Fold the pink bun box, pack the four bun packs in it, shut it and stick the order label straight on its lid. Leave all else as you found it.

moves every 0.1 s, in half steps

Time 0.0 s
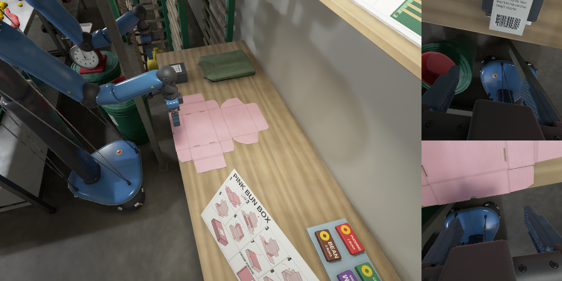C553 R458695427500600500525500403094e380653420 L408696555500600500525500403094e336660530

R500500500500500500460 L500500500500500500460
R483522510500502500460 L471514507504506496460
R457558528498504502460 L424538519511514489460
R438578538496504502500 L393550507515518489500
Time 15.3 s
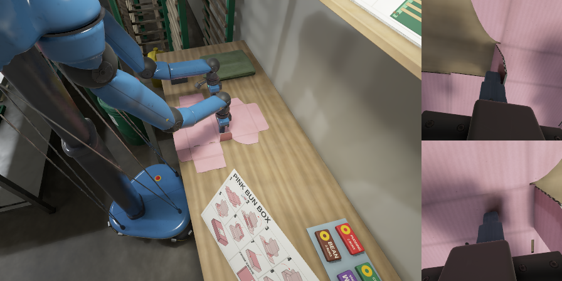C553 R513743444500600500525500403000e462657390 L503730486501600497524497403000e426658468

L512536454
L509542465
L509544475
L506538487
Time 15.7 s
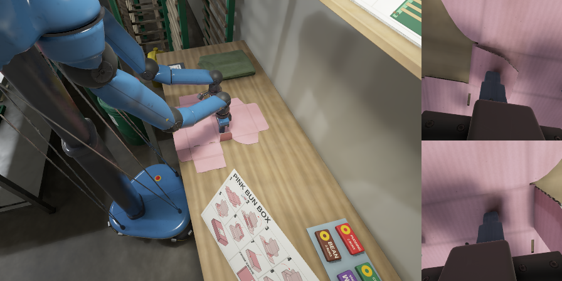C553 R513743444500600500525500403000e462657390 L505738478500600500524500403000e430657466

L503524497
L502488501
R496508499 L501456502
R485484494 L501432513
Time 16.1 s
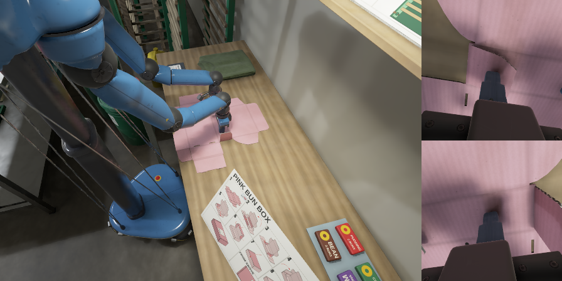C553 R513743444500600500525500403000e461657390 L505737477500600500524500403000e429657465

R467456483 L493426519
R442446462 L464444503
R419456437 L432470482
R422472411 L411494468
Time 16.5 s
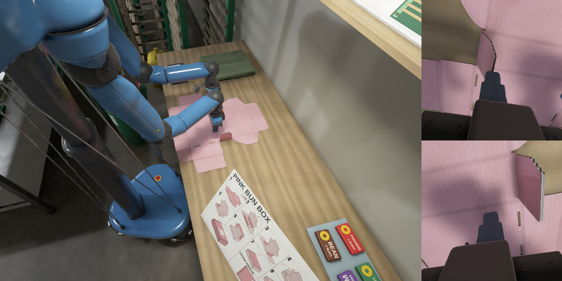C553 R502734436500600500525500403000e448663377 L498725478500600500525500403000e419661464

R437484392 L400510465
R446492384 L398522471
R447496387 L400530480
R443500394 L400534486
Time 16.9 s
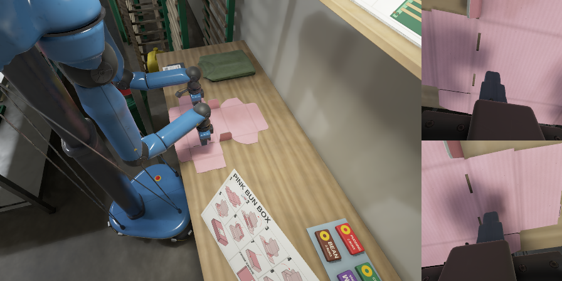C553 R489731412500600501525501403000e430666357 L476729471500600500524500403000e397666460

R434508404 L398534486
R419524423 L396532485
R414536442 L405528485
R447524467 L442518491
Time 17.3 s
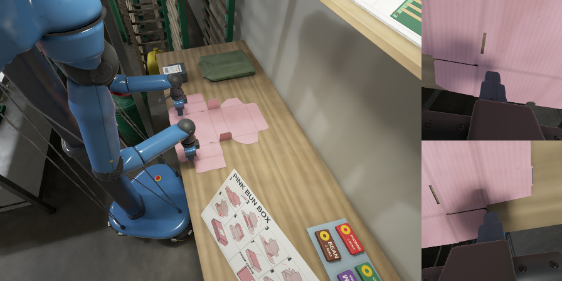C553 R472736394500600500525500403000e413662343 L454736468500600500524500403000e376665457

R484508490 L482508497
hold
hold
L502500501
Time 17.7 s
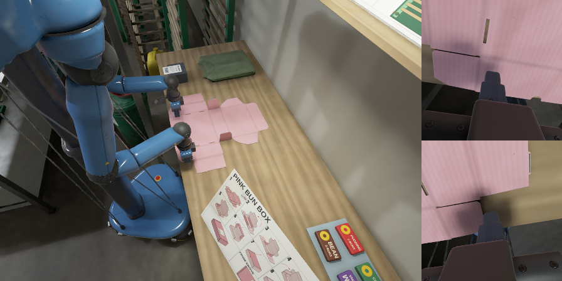C553 R470737393500600500525500403000e412661341 L452737468500600500524500403000e373665457

hold
R496500499 L496498499
R496500499 L494496498
hold
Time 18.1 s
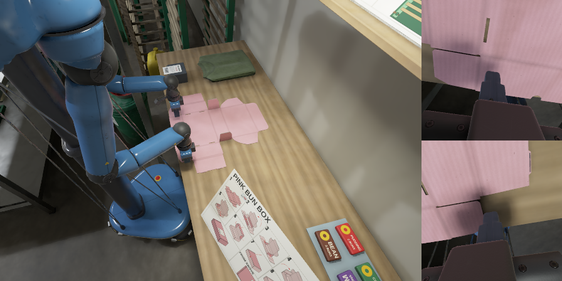C553 R470737393500600500525500403000e412661341 L451737468500600500524500403000e373664457

hold
hold
R498512499 L497524495
R496526499 L492544492500498500500
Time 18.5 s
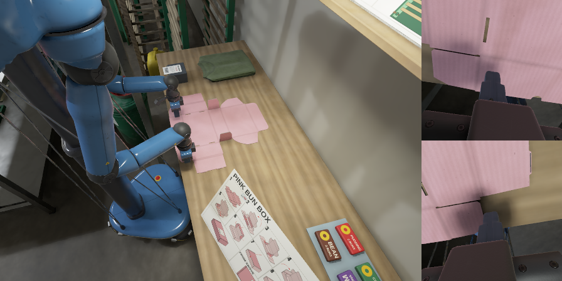C553 R470738393500600500525500403000e412661341 L451739467500600500524500403000e373664457

R498530499 L495536495
R498528501 L499520498
R499518502500498500500
R501510502
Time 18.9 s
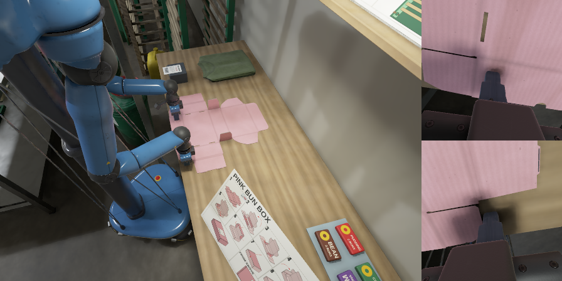C553 R469743393500600500525500403000e413661342 L450743467500600500525500403000e373664457

R501504504
R500504506
R499504510
R498504514
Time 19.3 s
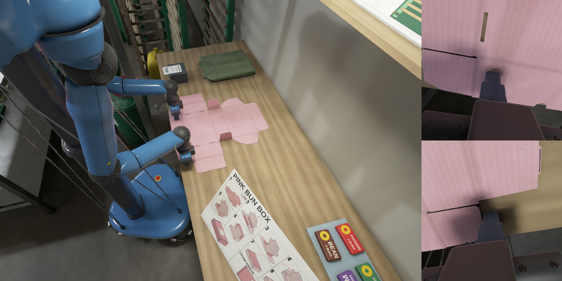C553 R469743393500600500525500403000e413662341 L450743467500600500525500403000e373664457

R498504516
R498504514
R499502512
R499498512
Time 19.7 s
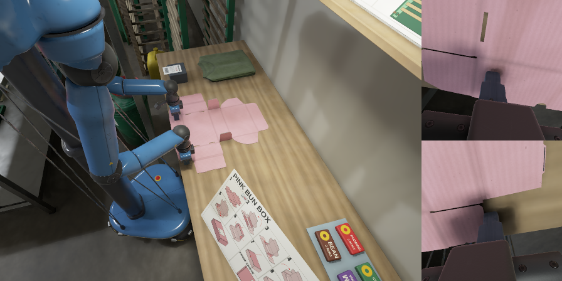C553 R468743394500600499525499403000e414662341 L450743467500600501525501403000e373664457

R498490514
R500480515
R500472516506500502500
R499466520510500503500
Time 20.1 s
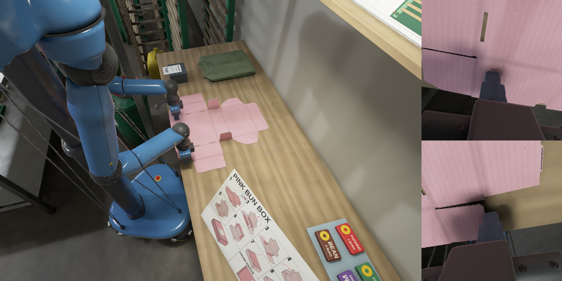C553 R468740395500600499525499403000e414662341 L450743467500600501525501403000e373665457

R496466524519500505500
R494466530529500508500
R494468540531500508500
R492472547527500507500
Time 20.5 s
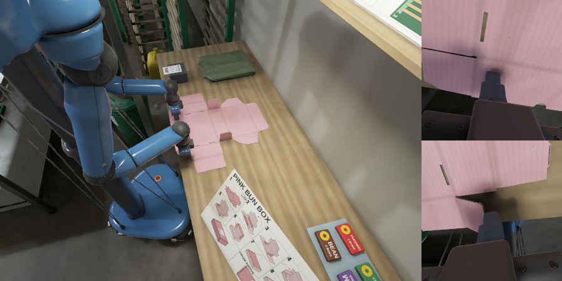C553 R467732399496599515524516404000e409660340 L450743467500600501525501403000e373664457

R489482559512500503500
R487494567492500498500
R486510569475498493500
R486512562465498491500
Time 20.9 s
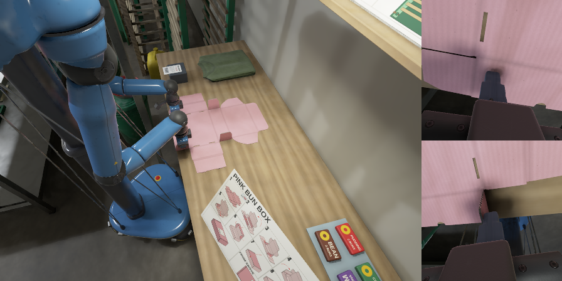C553 R464730412497599510525511404000e420663341 L450743467500600500525500403000e373665457

R487522557477500494500
R487532548
R490540537
R493544525
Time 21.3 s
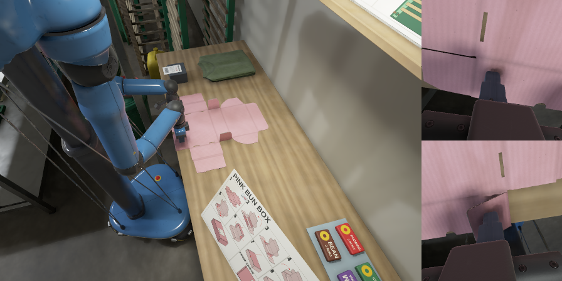C553 R461736423500600500525499403000e429665351 L450743467500600500525500403000e373664457

R498538514
R500524508
R497494520
R492472537
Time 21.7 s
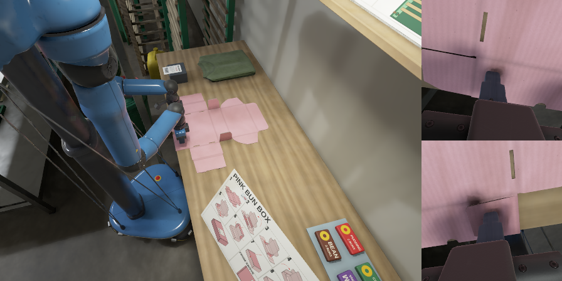C553 R460740426500600500525500403000e431666354 L450743467500600500525500403000e373664457

R489462549
R490462547 L499506502
R494484523 L497482512
R500510500 L492458529
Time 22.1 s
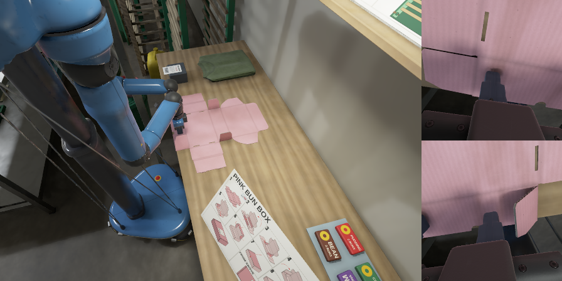C553 R458734435500600500525500403000e433666359 L450741468500600500525500403000e373664457

R505534483 L483464564
R507548475 L474486597
R503542480 L468498612
R503526490 L471502608
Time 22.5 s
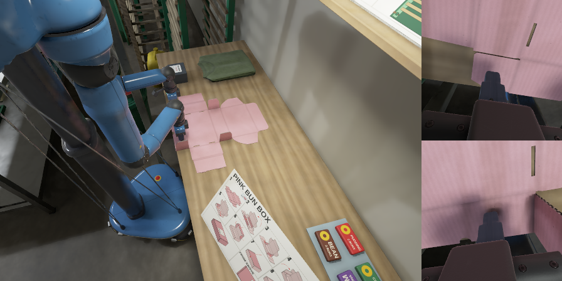C553 R459742431500600500525500403000e433666357 L445736486500600499525499403000e375664451

R503512497 L482502568
R503510497 L494500523
hold
hold
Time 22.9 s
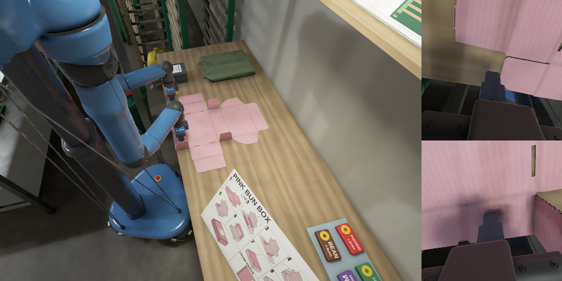C553 R459743430500600500525500403000e432666357 L442737495500600499525499403000e378665451

hold
hold
L504502501
L506502502
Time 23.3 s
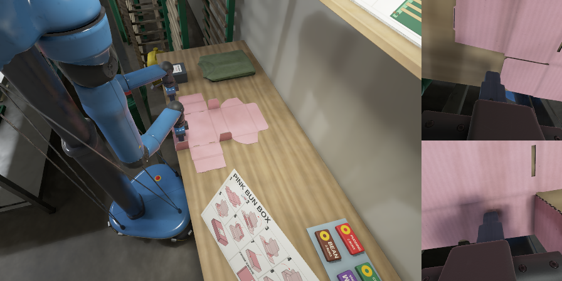C553 R459743430500600501525501403000e432666357 L442737495500600500525500403000e378665451

hold
hold
hold
L502514501
L502526499
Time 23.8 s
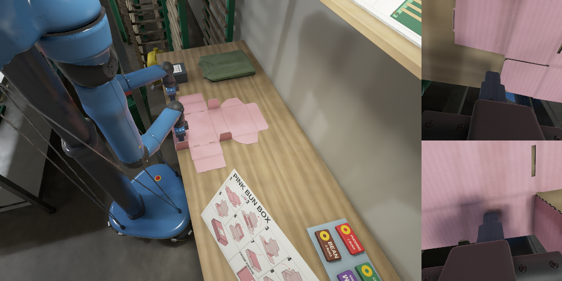C553 R459743430500600501525501403000e432666357 L443738495500600500525500403000e378665451

L504528499
L504528499500502500500
L502520499
L501510496
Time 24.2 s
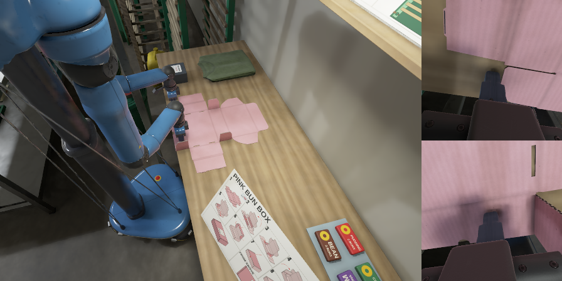C553 R459743430500600501525501403000e432666357 L443743495500600500524500403000e379665452

hold
L502506494
L503506490
L504506485
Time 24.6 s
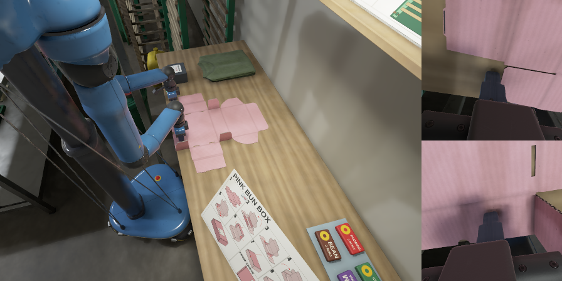C553 R459743430500600501525501403000e432666357 L443743495500600500524500403000e379665452

L505504483
L504504485
L503502488
L503498488
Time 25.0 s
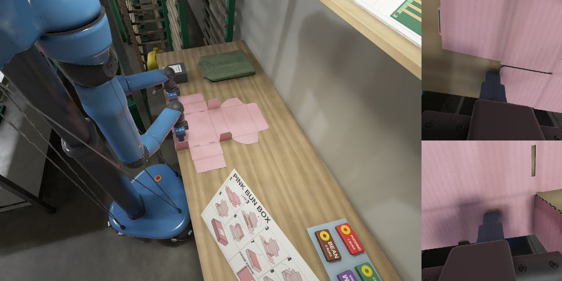C553 R459743430500600500525500403000e432666357 L444743493500600501524501403000e378665452

L503490488
L503480488
L504474486
L504470485492500498500
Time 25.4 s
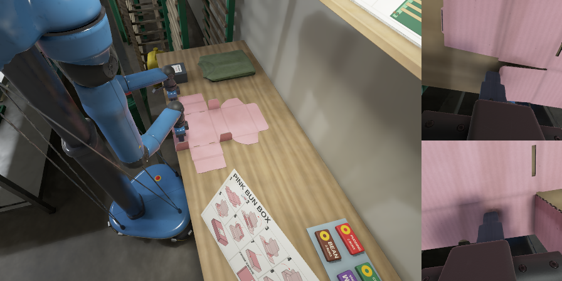C553 R459743430500600500525500403000e432666357 L444740492500600501525501403000e377665452

L506468479481500495500
L507468473471500492500
L509470465469500494500
L512474456472500495500
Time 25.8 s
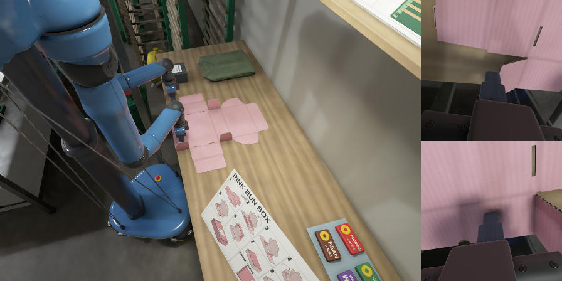C553 R459743430500600500525500403000e432666357 L445732488504599485524484404000e379665451

L513482443488500497500
L515494434508500502500
L519506435525500509500
L518510441533500509500
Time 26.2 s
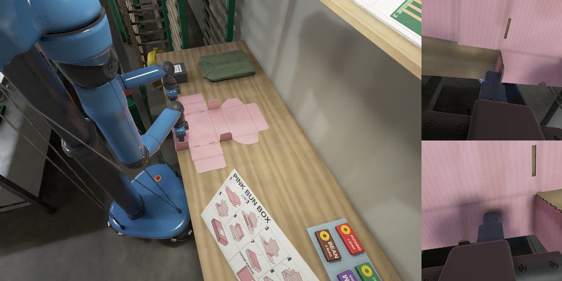C553 R459743430500600500525500403000e432666357 L448729477503599486525486404000e373664453

R500510500 L516522448524500504500
L512534454
L510542463
L507544473
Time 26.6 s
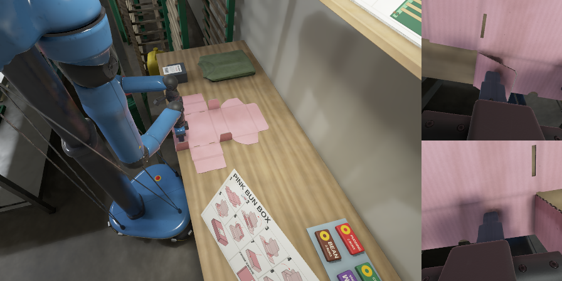C553 R459743430500600500525500403000e432666357 L451736465500600501525501403000e373664458

L504538485
L503526497
L502490501
R499508502 L501458502
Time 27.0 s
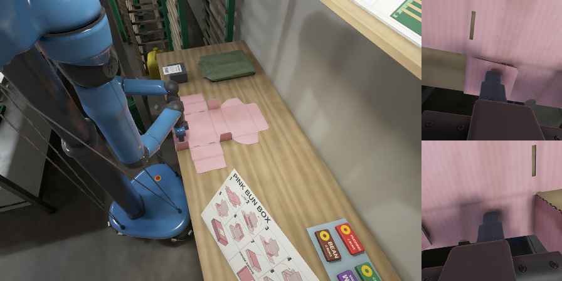C553 R459743430500600500525500403000e432666357 L451740463500600500525500403000e374665458

R501484502 L499436510
R505458505500496500540 L495430519500500500530
R519446513500478500540 L488442522503500490500
R534452519500458500540 L482458520506500477500
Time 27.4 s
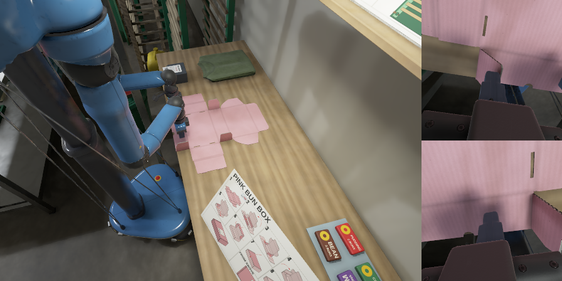C553 R462736431500600500532500405000e432666358 L450726466503600501525500403000e369664457

R541458523500446500540 L477476517509500465500
R545460524500440500540 L475488516511500457500
R547462525500438500540 L473492518512500454500
R545464524498440499540 L473492516512500454500
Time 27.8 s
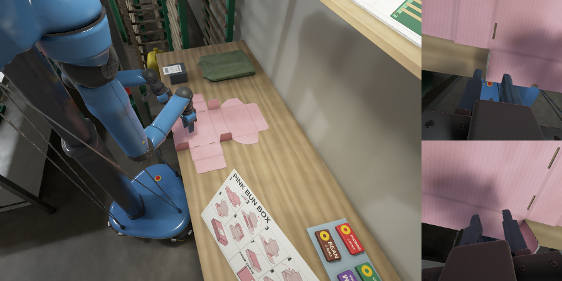C553 R471726437499600501570501429040e436666365 L445722470533594508525500403030e348655452

R529478514498462499535 L483494510508500469500
R512492503
hold
hold
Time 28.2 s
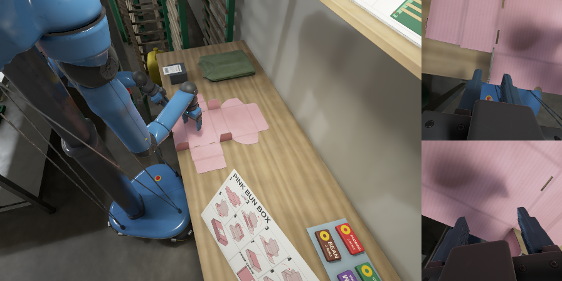C553 R475723438500600500581500441075e438666368 L443722471545588511525500403030e340651449

hold
L498500499
R503510511504484499500 L499506498502500492497
R511528530513456497500 L503518497505498481500
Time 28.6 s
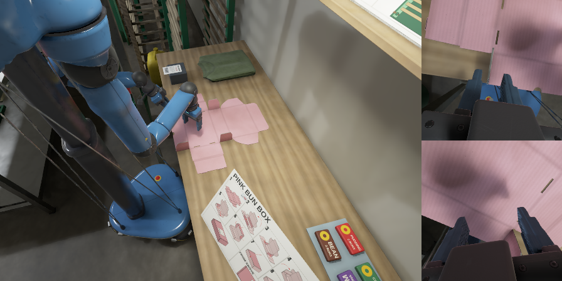C553 R476724440500600501584501446075e438666369 L443722471547587512525500403030e339650450

R518540542522434495500 L505528497508498469500
R521544547524426496500 L506534502510500463500
R519544546522428495500 L507534506509500465495
R519544546522428495500 L513532506507500473500
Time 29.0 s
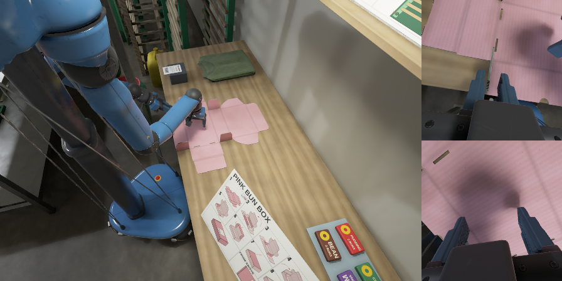C553 R480734449498599517600503496075e440665372 L444729471567572518526500403022e336648453

R515540537519442497500 L516526502504502485494
R509532521513468497500
R502526507504488499500 L502502501501500498500
R500524500502496501500 L498500499
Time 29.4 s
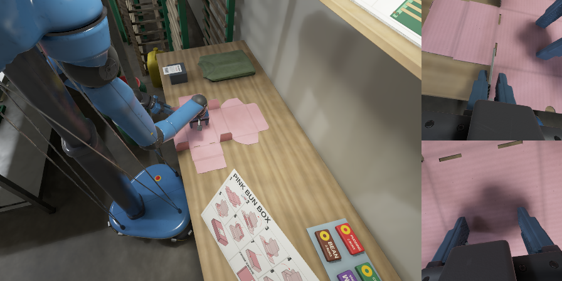C553 R482742455493597525597501525075e443664376 L447733472572567518525500403016e338649453

R500518500 L498500499500500500495
R499518498
L501502502500500500497
hold
